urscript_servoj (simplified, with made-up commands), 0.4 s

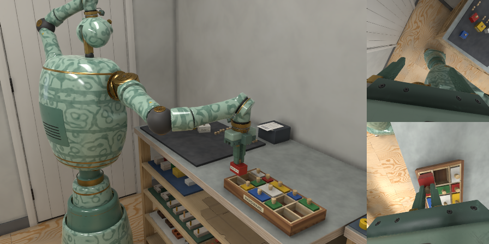R joints 115 119 -100 89 121 -119 -60, 177 -697 127, -1 0 -100, 94 -33 -1, 13. L joints 168 51 -104 109 -95 143 -173, 286 239 485, 10 0 -100, 0 -100 0, 110. Torso joints 334. Base. Camera -803 -1235 680, 73 59 -34, 63 -78 -1
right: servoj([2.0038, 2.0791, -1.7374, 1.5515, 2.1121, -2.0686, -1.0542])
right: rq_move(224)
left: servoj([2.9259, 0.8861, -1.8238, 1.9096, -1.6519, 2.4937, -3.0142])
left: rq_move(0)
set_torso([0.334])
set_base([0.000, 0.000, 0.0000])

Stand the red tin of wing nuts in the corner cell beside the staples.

right: servoj([2.0507, 2.1003, -1.7994, 1.5394, 2.0521, -2.0249, -1.0989])
right: rq_move(254)
left: servoj([2.9317, 0.8838, -1.8257, 1.9045, -1.6542, 2.5002, -3.0213])
set_torso([0.332])
set_base([0.000, 0.000, 0.0003])
